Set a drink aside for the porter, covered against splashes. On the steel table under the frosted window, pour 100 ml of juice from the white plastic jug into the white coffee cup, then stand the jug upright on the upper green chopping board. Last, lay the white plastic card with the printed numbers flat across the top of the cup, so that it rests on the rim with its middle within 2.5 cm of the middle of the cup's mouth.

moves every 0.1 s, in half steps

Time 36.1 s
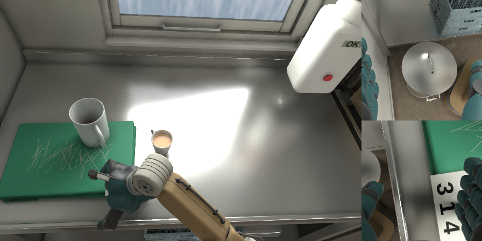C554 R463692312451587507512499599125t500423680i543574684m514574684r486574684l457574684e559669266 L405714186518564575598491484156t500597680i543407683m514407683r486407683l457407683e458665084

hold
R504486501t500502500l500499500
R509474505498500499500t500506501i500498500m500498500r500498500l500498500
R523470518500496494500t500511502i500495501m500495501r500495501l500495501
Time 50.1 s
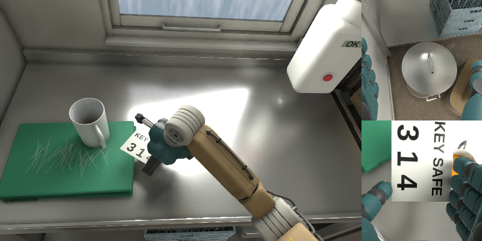C554 R498682348476595522551493585093t500439680i543557684m514557684r486558684l457557684e573654286 L405714186518564575598491484156t500597680i543407683m514407683r486407683l457407683e458665084

R559492556508526509500
R554502552508524509500
R540520537504518506500
R525530521503510503500
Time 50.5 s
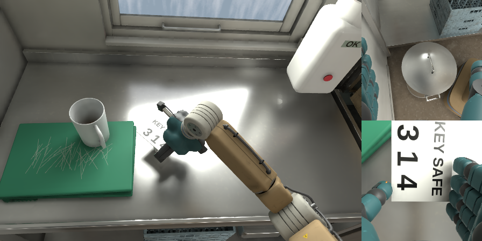C554 R508685358475593529565494576093t500439680i543557684m514557684r486558684l457557684e584652288 L405714186518564575598491484156t500597680i543407683m514407683r486407683l457407683e458665084

R512528508
R504520501
R501516498
R503512499
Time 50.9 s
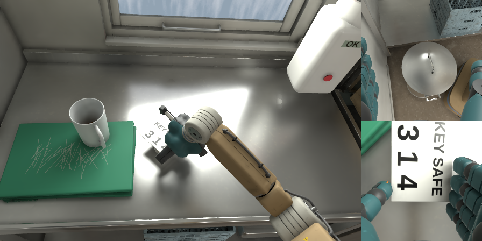C554 R509690359475592529565493576093t500439680i543557684m514557684r486558684l457557684e585654286 L405714186518564575598491484156t500597680i543407683m514407683r486407683l457407683e458665084

R503506499
hold
hold
R501496496500502500500
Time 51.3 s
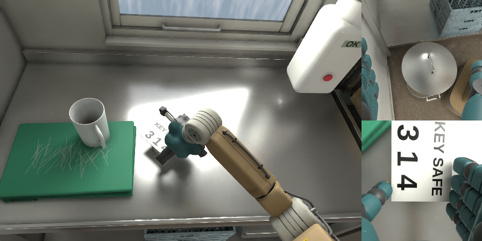C554 R509691359476592530565493575093t500439680i543557684m514557684r486558684l457557684e585655286 L405714186518564575598491484156t500597680i543407683m514407683r486407683l457407683e458665084

hold
hold
hold
hold
